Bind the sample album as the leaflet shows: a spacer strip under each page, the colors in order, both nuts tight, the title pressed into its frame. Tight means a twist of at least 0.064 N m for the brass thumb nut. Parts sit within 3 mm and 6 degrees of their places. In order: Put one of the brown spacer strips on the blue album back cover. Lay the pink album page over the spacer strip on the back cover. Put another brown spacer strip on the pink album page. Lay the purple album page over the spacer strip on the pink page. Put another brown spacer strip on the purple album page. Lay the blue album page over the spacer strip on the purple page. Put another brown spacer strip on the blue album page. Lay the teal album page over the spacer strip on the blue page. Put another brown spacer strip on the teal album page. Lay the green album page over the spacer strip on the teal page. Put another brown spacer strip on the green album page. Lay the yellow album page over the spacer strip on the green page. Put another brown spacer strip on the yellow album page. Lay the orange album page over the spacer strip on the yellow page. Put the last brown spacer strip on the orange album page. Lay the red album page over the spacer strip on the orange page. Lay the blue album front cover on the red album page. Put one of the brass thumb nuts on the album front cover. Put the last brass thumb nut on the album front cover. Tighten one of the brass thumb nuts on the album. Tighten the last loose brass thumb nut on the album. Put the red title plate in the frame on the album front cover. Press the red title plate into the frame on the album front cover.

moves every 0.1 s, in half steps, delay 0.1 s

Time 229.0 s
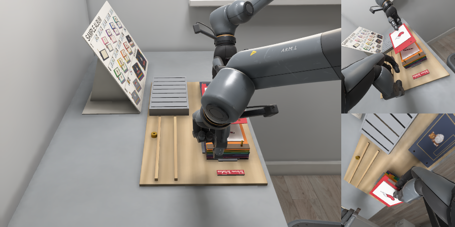C532 R534612464502526404500597526000t517539623i524555625m506555624r487542557e606548555 L521618399502600500520500402011t518473608i526435609m506456575r487460567e582523329

R502532462
R502520478
hold
hold
hold
hold
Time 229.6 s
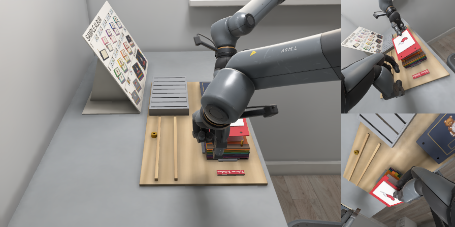C532 R534617458502524403500597524000t517539623i524555625m506555624r487542557e603553552 L521618399502600500520500402011t518473608i526435609m506456575r487460567e582523329

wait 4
R500500498
R501502494
R501502490502500502500
R499502490502498504500
R499500490502498504500
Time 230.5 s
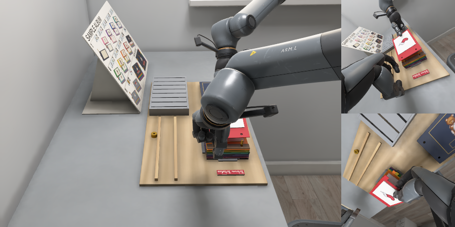C532 R534617456502525403498597525000t517539623i524555625m506555624r487542557e602554551 L521618399502600500520500402011t518473608i526435609m506456575r487460567e582523329

R501500492502500502500
R501500492502500502500
R501502490502500504500
R501504492
R500504496
